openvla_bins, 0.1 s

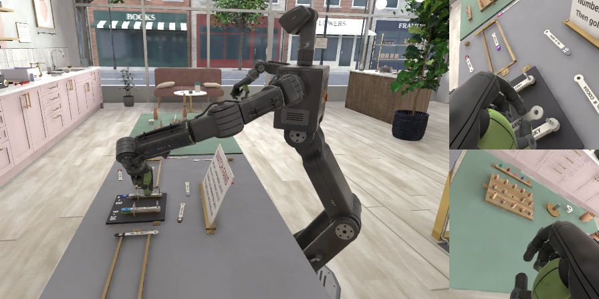R 86 -286 1771, -3 95 32, -98 -9 18, 8, tips 18 30 107, 18 63 108, 6 43 74, -10 41 66, -21 39 60. L -254 152 1038, 10 94 33, 11 32 -94, 1, tips 18 -34 106, 19 -57 107, 6 -44 67, -10 -41 59, -22 -40 54. Base. Camera 561, 2 -95 -32

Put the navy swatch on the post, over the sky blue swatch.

128 128 128 128 128 128 21 128 128 128 128 128 128 128 128 128 128 128 128 128 128 128 128 128 127 128 127 128 0 128 128 128 128 128 128 128 128 128 128 128 128 128 128 128 128 128 128
